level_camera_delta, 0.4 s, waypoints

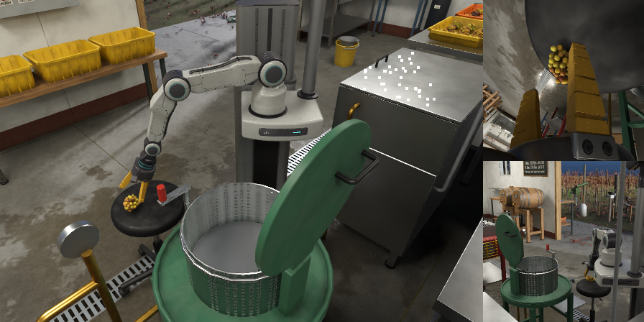R -453 948 1050, -42 90 -9, 90 43 2, 89. Camera 1598, 0 60 80, 100 1 0

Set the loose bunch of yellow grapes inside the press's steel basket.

R470568492499503500483
